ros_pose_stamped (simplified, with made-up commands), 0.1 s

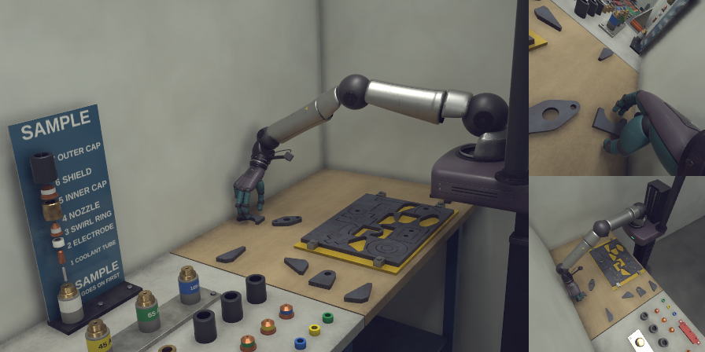R 699 198 31, 0 2 -100, 5 100 2, 55, tips 15 11 125, 24 81 126, 7 81 126, -10 40 66, -21 39 60. Base. Camera -361 1495 723, 58 -75 -33, -80 -59 -6
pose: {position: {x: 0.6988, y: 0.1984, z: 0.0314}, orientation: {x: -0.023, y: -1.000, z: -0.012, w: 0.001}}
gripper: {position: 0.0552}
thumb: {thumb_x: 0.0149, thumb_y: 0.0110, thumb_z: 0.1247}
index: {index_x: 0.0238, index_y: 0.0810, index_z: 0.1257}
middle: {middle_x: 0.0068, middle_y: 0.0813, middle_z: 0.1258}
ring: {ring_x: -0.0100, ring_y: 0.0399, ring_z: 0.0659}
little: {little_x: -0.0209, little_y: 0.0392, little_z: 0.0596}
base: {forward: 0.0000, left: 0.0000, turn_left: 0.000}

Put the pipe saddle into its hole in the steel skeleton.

pose: {position: {x: 0.6978, y: 0.1977, z: 0.0168}, orientation: {x: -0.023, y: -1.000, z: -0.012, w: 0.001}}
gripper: {position: 0.0373}
thumb: {thumb_x: 0.0149, thumb_y: 0.0212, thumb_z: 0.1247}
index: {index_x: 0.0238, index_y: 0.0695, index_z: 0.1257}
middle: {middle_x: 0.0067, middle_y: 0.0693, middle_z: 0.1258}
ring: {ring_x: -0.0101, ring_y: 0.0400, ring_z: 0.0654}
little: {little_x: -0.0206, little_y: 0.0393, little_z: 0.0598}
base: {forward: 0.0001, left: -0.0001, turn_left: 0.000}
